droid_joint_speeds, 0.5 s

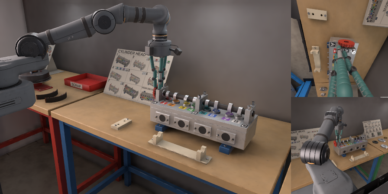R joints -5 44 65 30 -32 103 150, 610 -308 1012, 0 0 -100, 67 74 0, 19. Torso joints 822. Base. Camera -324 -922 1359, 76 56 -34, 59 -80 0

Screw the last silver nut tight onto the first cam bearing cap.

[0.17, -0.22, -0.20, 0.40, 0.11, -0.28, -1.91, 0.85, 0.000, 0.000, 0.000, 0.000]
